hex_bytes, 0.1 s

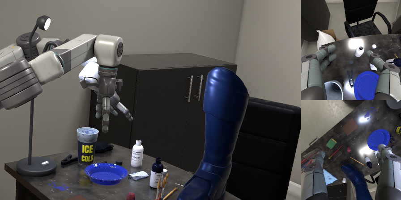R -104 439 1412, 0 100 0, -18 0 98, 126, tips 0 -75 146, 12 74 147, -12 74 147. L -54 517 1776, 53 71 45, 62 3 -78, 73, tips 0 46 145, 12 -45 146, -12 -45 146. Camera 730, 3 24 97, 99 -11 0

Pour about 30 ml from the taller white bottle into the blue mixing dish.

80080080080080080000080080080080080080080080080076C8B68AB81E8857CC69D800800800800800800800800800
